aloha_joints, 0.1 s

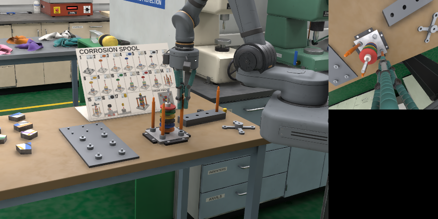R joints 3 12 14 133 -9 38 -3, 466 -70 927, -1 1 -100, -37 -93 0, 10. Torso joints 754. Camera -2 1298 1401, 34 -88 -32, -93 -37 3
[0.047, 0.203, 0.253, 2.325, -0.164, 0.665, -0.045, 0.08, 0.754]

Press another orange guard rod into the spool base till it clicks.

[0.047, 0.204, 0.253, 2.327, -0.164, 0.662, -0.044, 0.05, 0.754]
